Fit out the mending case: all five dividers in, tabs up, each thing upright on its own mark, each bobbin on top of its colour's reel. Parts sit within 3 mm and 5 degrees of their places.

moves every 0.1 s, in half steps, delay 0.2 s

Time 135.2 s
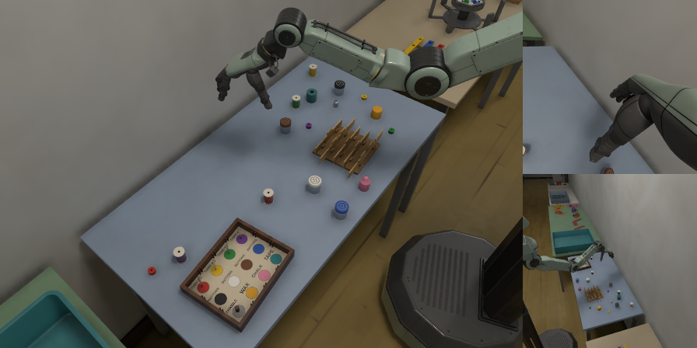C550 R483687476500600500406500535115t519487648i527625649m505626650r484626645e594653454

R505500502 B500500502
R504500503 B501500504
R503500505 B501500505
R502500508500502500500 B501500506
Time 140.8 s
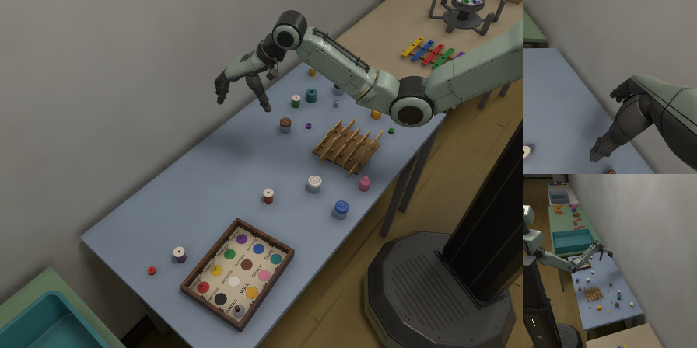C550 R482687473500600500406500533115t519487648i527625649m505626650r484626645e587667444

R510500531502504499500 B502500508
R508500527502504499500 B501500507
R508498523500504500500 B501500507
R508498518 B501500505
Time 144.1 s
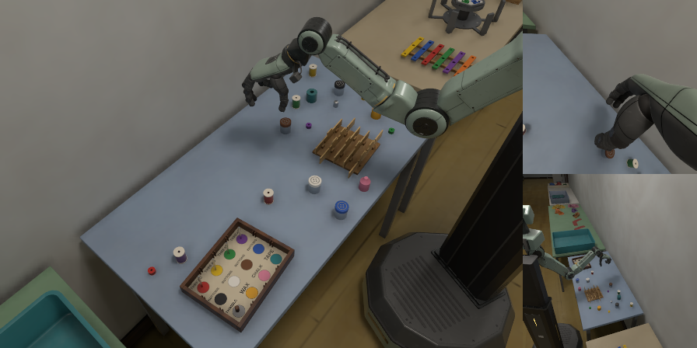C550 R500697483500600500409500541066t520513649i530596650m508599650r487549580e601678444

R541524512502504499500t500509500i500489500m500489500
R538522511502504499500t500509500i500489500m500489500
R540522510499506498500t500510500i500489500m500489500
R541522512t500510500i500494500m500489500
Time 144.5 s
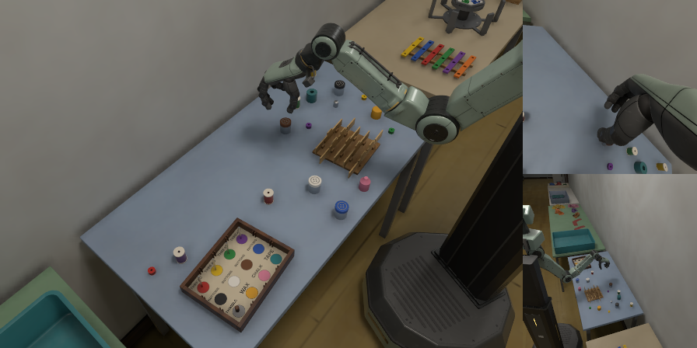C550 R509702485499600500410499543040t520524649i530582650m508585650r487549580e609682443

R539522513500504500500t500510500i500494500m500495500
R540522510500504500500t500510500m500495500
R540522510500504500500t500505499i500495499m500496499r500500499
R541522512500504500500t499500500i500499500m500499500r499500500
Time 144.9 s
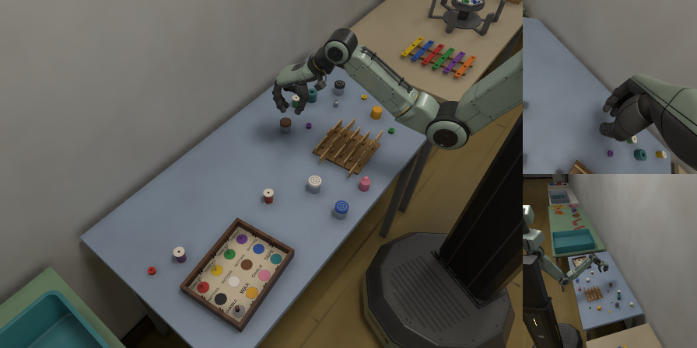C550 R518707488500600500411500546019t520536649i530573650m508576650r487549580e616686441

R541524512501504497500t500501500m500498500
R541524512502506499500t501510497i500496498m500496498r500500499
R539522513500506500500t500501500i501500500m500499500r501500500
R540522510t500500501i500501500
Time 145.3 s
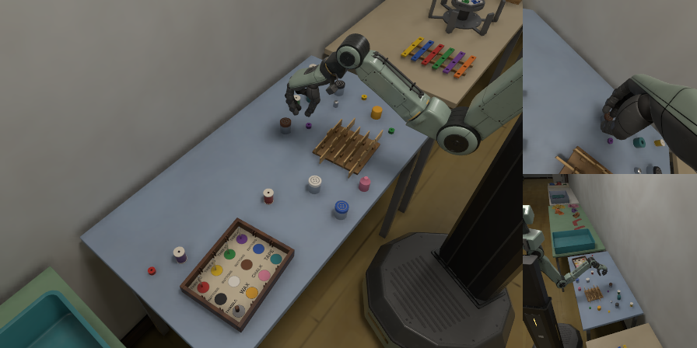C550 R527712491500600500413500550013t520540648i530571650m508572649r486549579e623689439

R541522512500504500500r500500501
R540524510500504500500
R540522510500504500500
R540522510500504500500
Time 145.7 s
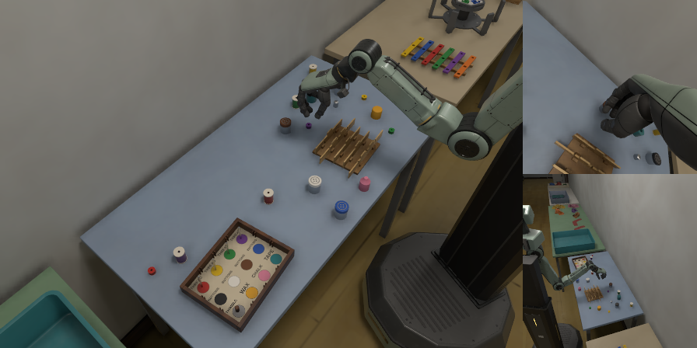C550 R536717493499600500415500552013t520540649i530572650m508572650r487549580e631691436

R541524512501504497500
R539522513502504499500
R539522513500506500500
R541522512
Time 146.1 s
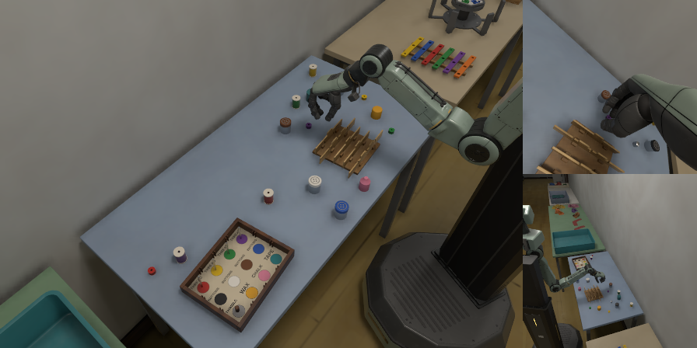C550 R545722496500600500416500555013t520540649i530572650m508572650r487549580e637693433

R540522510500504500500
R540522510500504500500
R541524512502504499500
R538522511502504499500
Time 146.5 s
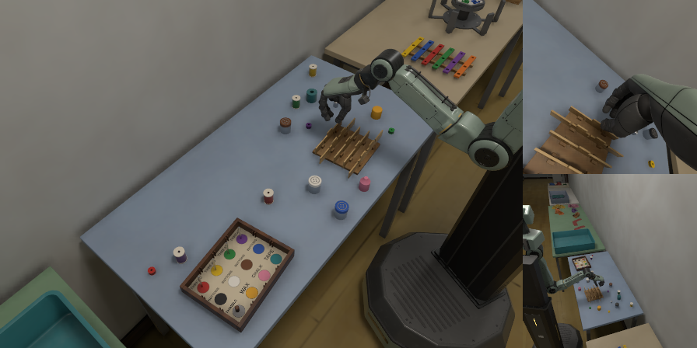C550 R554727498499600500418500558013t520540649i530572650m508572650r487549580e643694430

R535520510499504498500
R526514506500504500500
R514508504
hold
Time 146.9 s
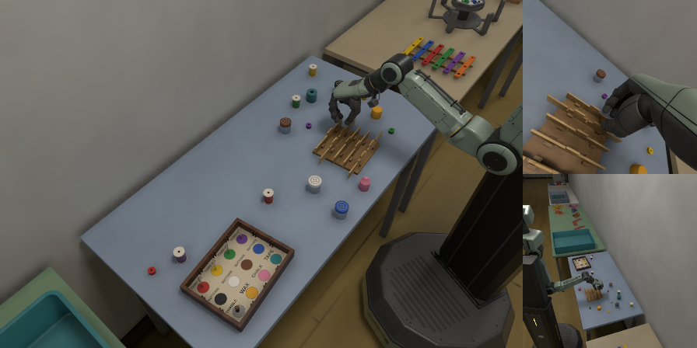C550 R561731501500600500420500560013t520540649i530572650m508572650r487549580e647694427

hold
R501516497499500498500
R503532498
R503540498
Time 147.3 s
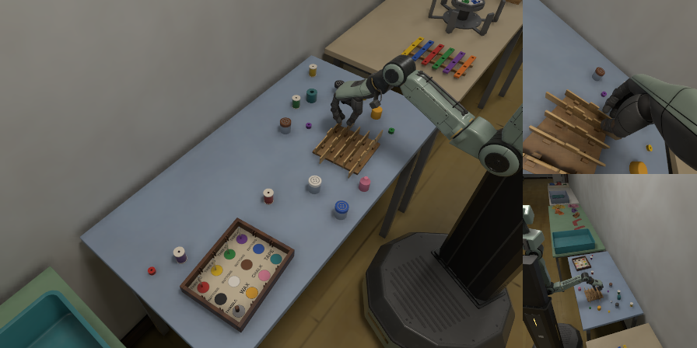C550 R562733501500600500420500560013t520540649i530572650m508572650r487549580e648694426

R503538498
R502528499
R500518500
R500510500
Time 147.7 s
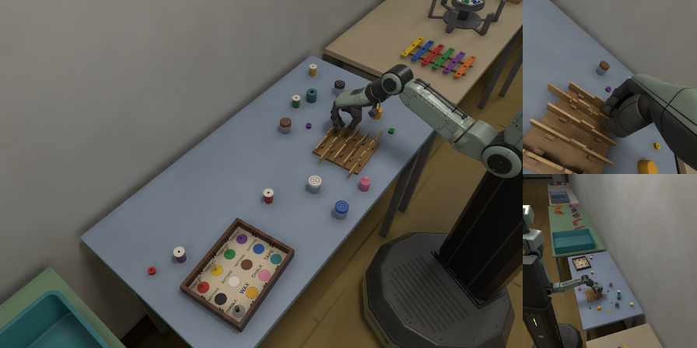C550 R562741500500600500420500560013t520540649i530572650m508572650r487549580e649694425

R500506500
hold
hold
hold
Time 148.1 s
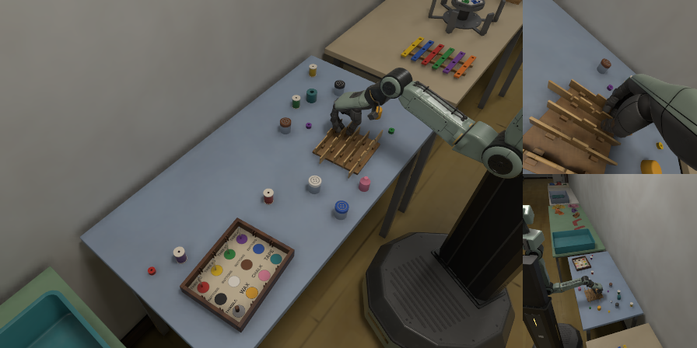C550 R562742500500600500420500560013t520540649i530572650m508572650r487549580e649694425

Rt500506499i500497500m500497500
Rt500507499i500496500m500495500
Ri500496500m500495500
Rt500504500i500495500m500495500
Rt500503500i500495500m500498500
Rt500498500i500497500m500500499
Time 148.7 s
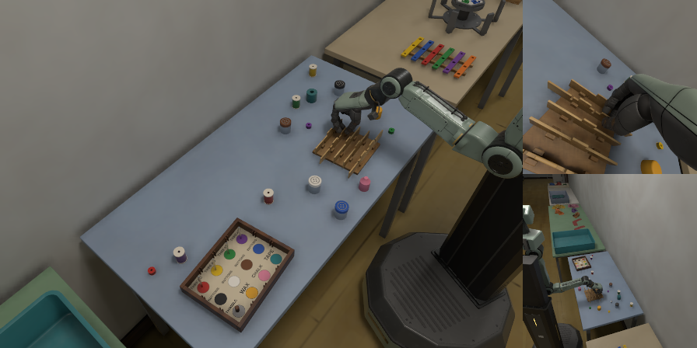C550 R562742500500600500420500560003t520546648i530568650m508568650r487549580e649694425

Rt500506498i499498499m500497498r500500499
Rt501514495i499495497m499493497r500500496
Rt502520492i499493496m499491496
Rt502518493i499492497r500500496
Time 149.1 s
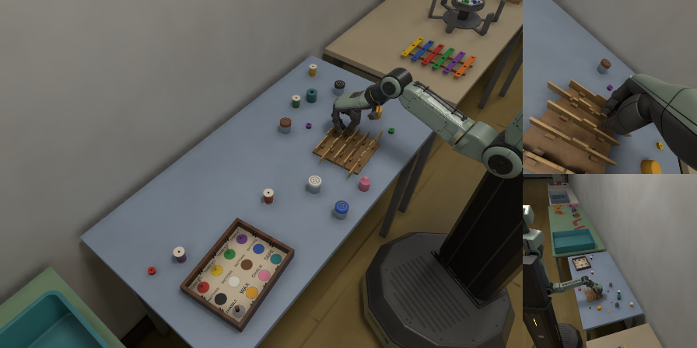C550 R562742500500600500420500560001t520546649i530566650m508567649r487549579e649694425

R499498498r500500497
R498480497t502516494m500491496r500500497
R495458491r500500497
R482442471i498492497r500501497
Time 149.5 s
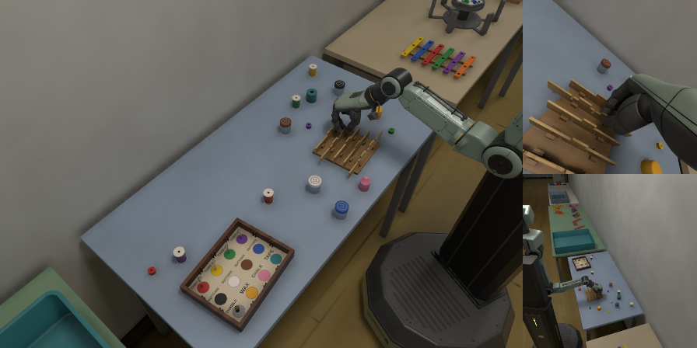C550 R562741500500600500420500560000t520548648i531566650m508566649r487549574e649694425

R469440448500498500500
R457456430r500501497
R446478415
R443494410500500500500r500501497
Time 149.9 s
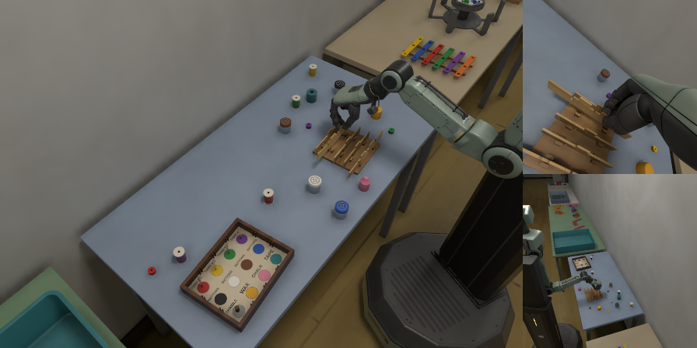C550 R557730492500600500420500560000t520548648i531566650m509566649r487550571e648694424

R442502408500498500500
R442504408
R443504410501498502500
R443504410
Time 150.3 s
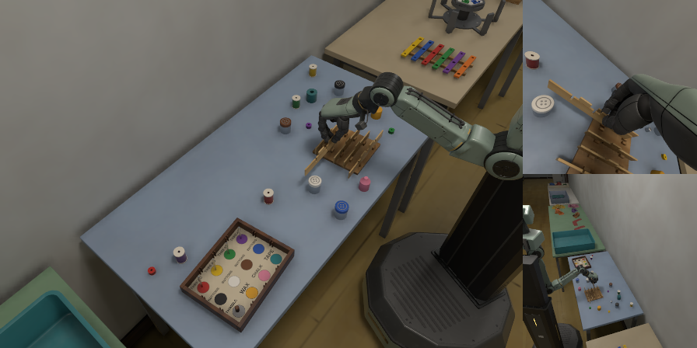C550 R543729470501600501420500559000t520548648i531566650m509566649r487551568e647694424

R442504408
R442504408
R442504408
R442504408500498500500
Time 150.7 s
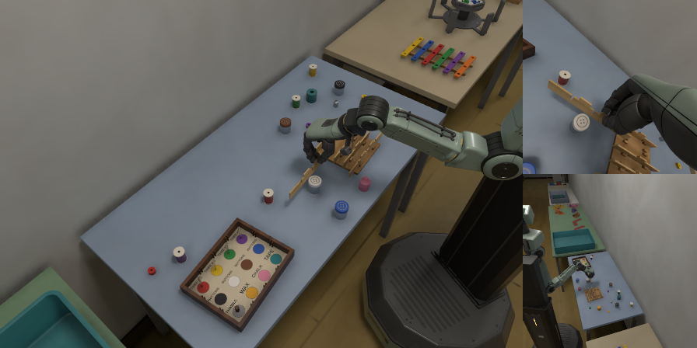C550 R532729452500600502419499559000t520548648i531566650m509566649r487551568e641694423

R442504408
R445504409
R443502410499498503500
R442502408
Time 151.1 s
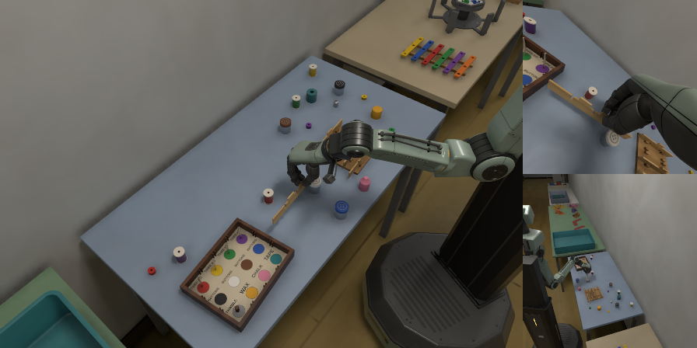C550 R520731431500600503419499559000t520548648i531566650m509566649r487551568e629692420

R442504408
R444504407500498500500
R443504410
R442502408
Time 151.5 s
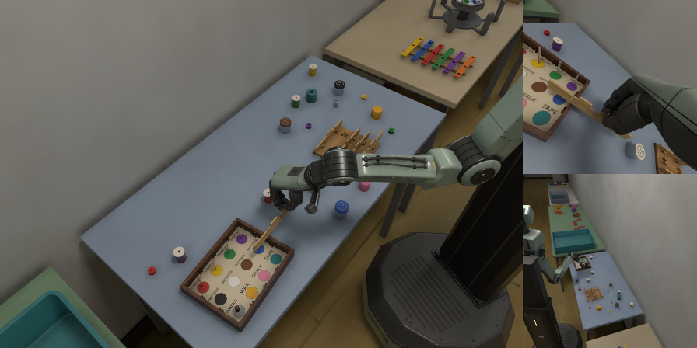C550 R507732411500600503419498558000t520548648i531566650m509566649r487551568e616687413

R443502410501498502500
R448502414
R454502425
R464502442
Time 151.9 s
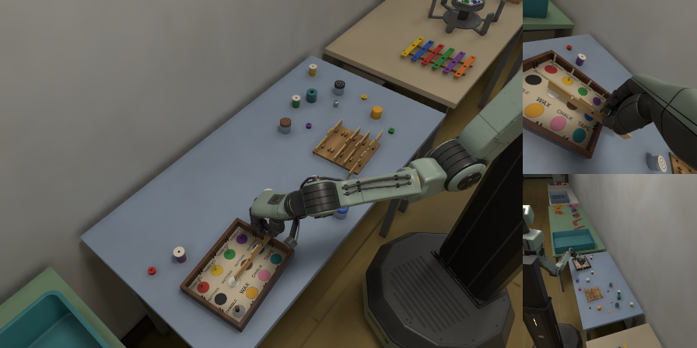C550 R495732391500600504418497557000t520548648i531566650m509566649r487551568e602679402

R476500461
R489500481
R497498495
R500500500
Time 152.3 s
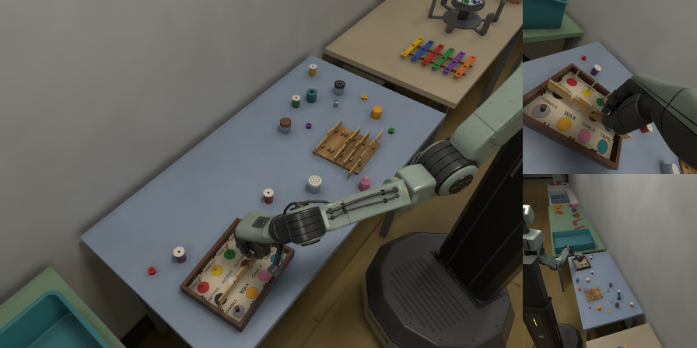C550 R487733379499600504418497557000t520548648i531566650m509566649r487551568e595673397

hold
hold
R501502502500498500500
R501502502501496502500
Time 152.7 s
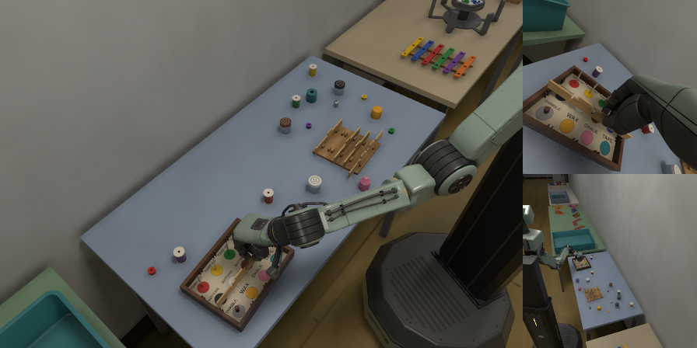C550 R487733379499600504418497557000t520548648i531566650m509566649r487551568e595673397

R502502503501494502500
R501502502
R500506500502498499500
R500508500
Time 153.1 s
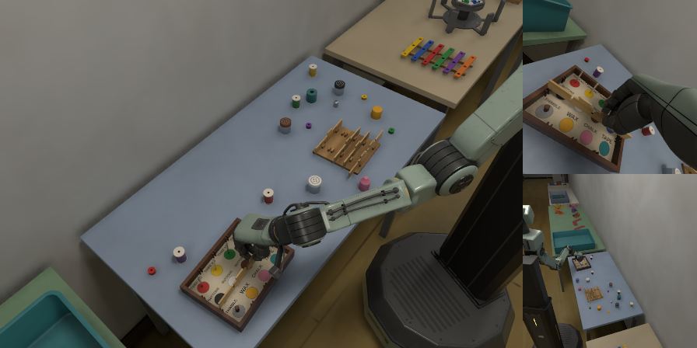C550 R488733380498600504416496554000t520548648i531566650m509566649r487551568e596674398

R500510500
R500510500
R499506498498500501500
R499504498
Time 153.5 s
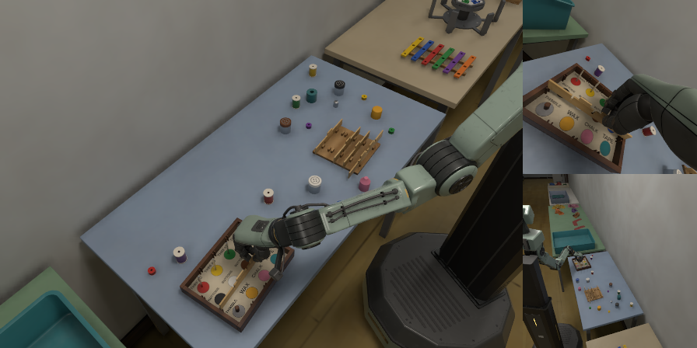C550 R488736380499600505416496554000t520548648i531566650m509566649r487551568e595674397

R500504500497500504500
R501506502
R501506502497500502500
R501504502
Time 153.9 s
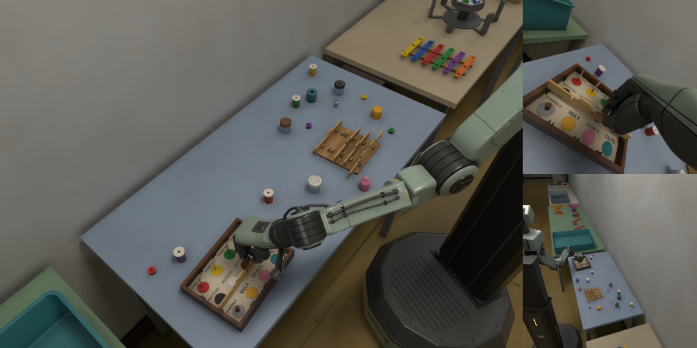C550 R487737380497600504416496554000t520548648i531566650m509566649r487551568e596674398

R501504502498500501500
hold
R500500500
hold
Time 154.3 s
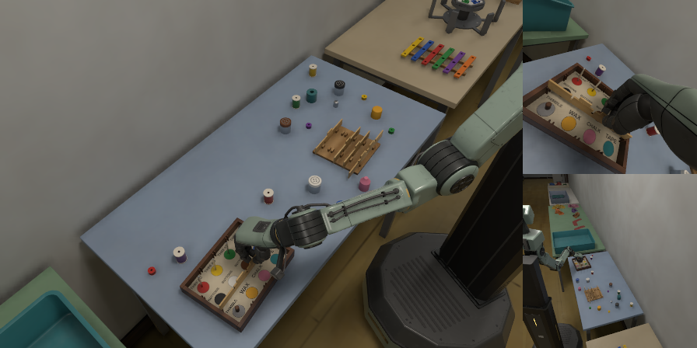C550 R488737380497600502416496554000t520548648i531566650m509566649r487551568e597675399

R500500500m498491496r500501500
R501508502499500498500
R501516502498500497500
R499518503495500496500
R498516501495500496500
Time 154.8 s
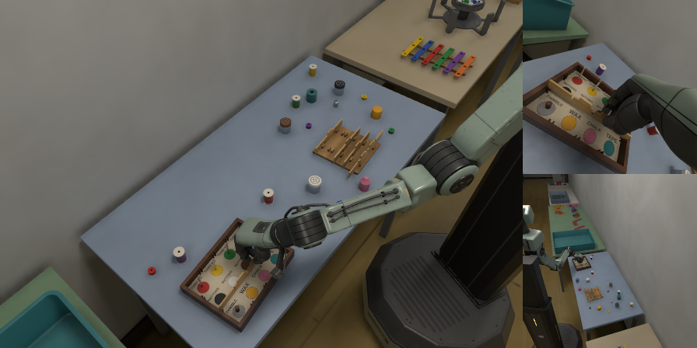C550 R488739380498600502416497554000t520548648i531566650m507566649r487552568e596675399

R498512501497500495500
R498510501
R500508500
R500508500
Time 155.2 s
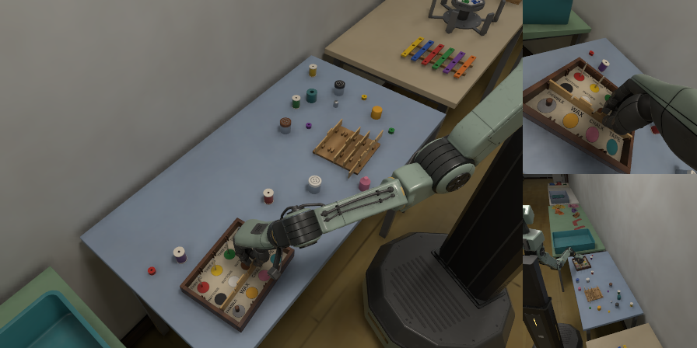C550 R487742380501600499416501554000t520548648i530566650m507566649r487552568e594673399

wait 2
Rt502512496i499494498m500493497
Rt501504499i500498499m500498499
Rt500499500i500501500m500501500
hold
Ri500501500m500501500
R500500500t500499500i500501500m500501500
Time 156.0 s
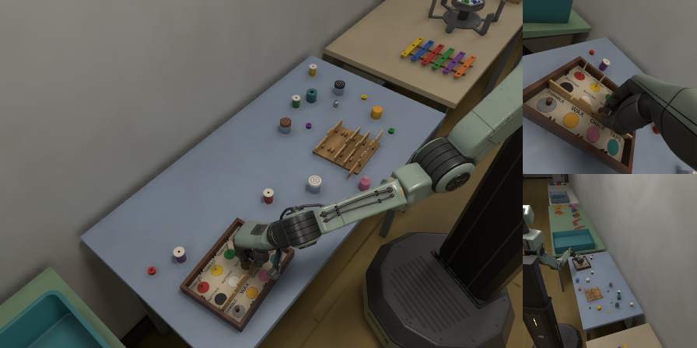C550 R487743380501600499416501554002t520546648i531567650m507567649r487552568e594673399

R500490500t500497500i500503500m500503500
R504480503t500496500i500504500m500504500
R512476514i500503500m500503500r500499501
R524480528m500502500r500498506
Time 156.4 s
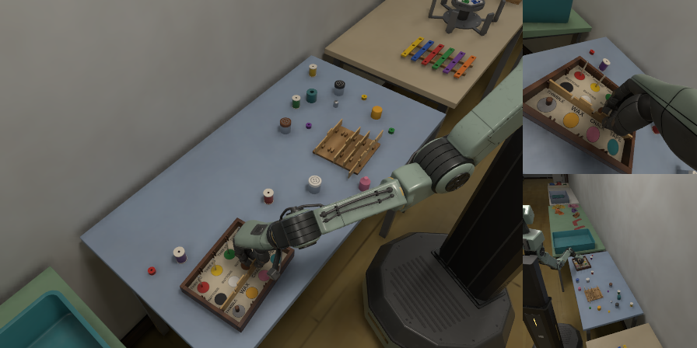C550 R487742380501600499416501554006t519544648i531569650m507569649r487552568e595674399

R540480544t500498500m501501500r500497508
R556476560500502500500r500498508
R564474570r500499506
R566474573m500501500r500500504
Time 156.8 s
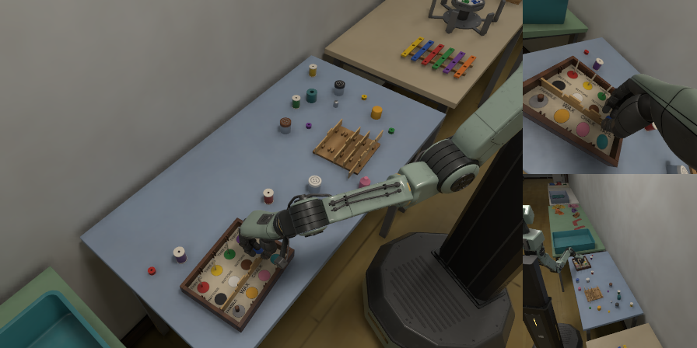C550 R494737388501600499416501554011t519541648i531572650m508571649r487549574e605681405

R566474573501502497500
R567476572
R567476572502502499500
R567476575
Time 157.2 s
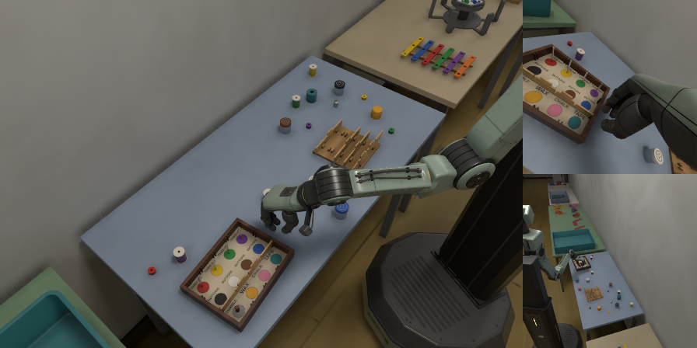C550 R509731403501600499416501555013t519541648i531572650m508572649r487548579e620689413

R567474575500502500500
R568474574
R568474574501502497500
R566476573
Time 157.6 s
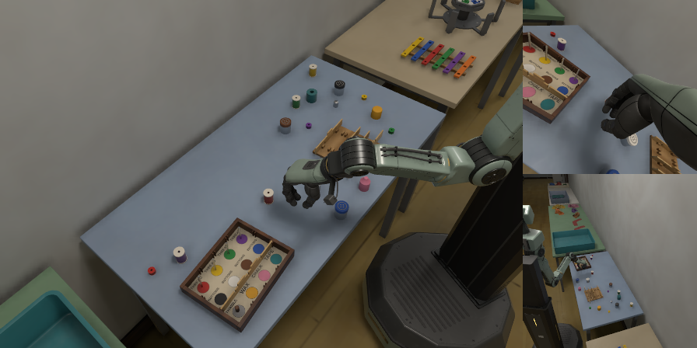C550 R523725420500600499417500556013t519541648i531572650m508572650r487548579e635693419

R566476573502502499500
R567474575
R567474572502502499500
R567474572
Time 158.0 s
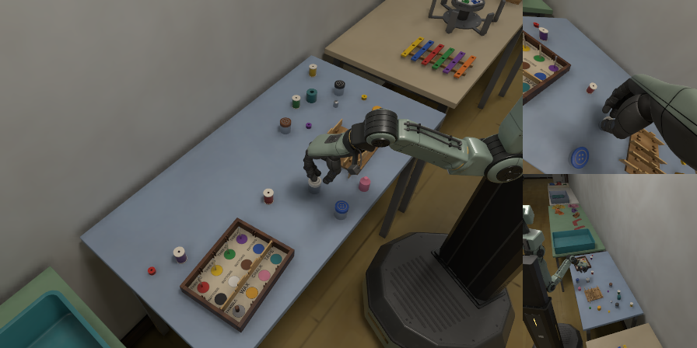C550 R538719436500600499418501557013t519541648i531572650m508572650r487548579e647694422

R566476573502502499500
R566476573502504499500
R566474573
R568474574
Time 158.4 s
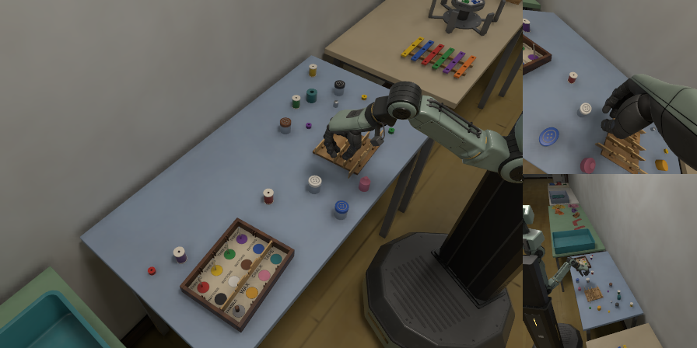C550 R553714452500600499418500558013t519541648i531572650m508572650r487548579e656694420

R566474573502502499500
R566476573
R565476572
R564474570502502499500
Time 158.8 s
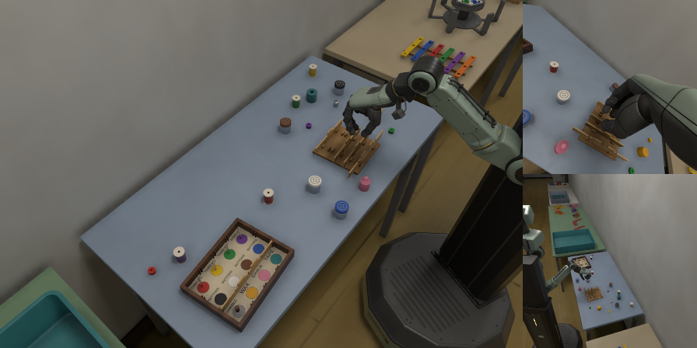C550 R568708469499600499419500559013t519541648i531572650m508572650r487548579e659694417

R559476566
R554478561501502497500
R542484547501502497500
R528488535
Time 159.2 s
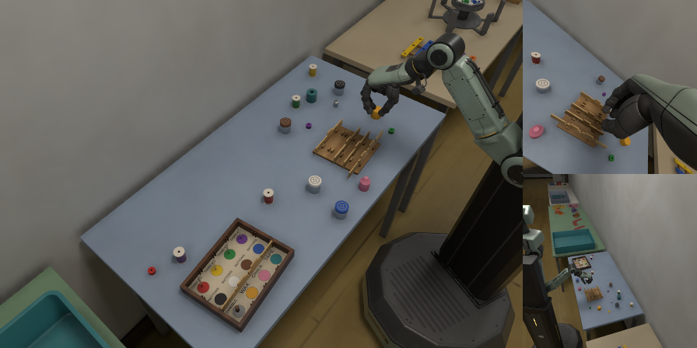C550 R582702484499600500420499559013t519541648i531572650m508572650r487548579e655694418

R514494517
R505498504
R500500500
hold
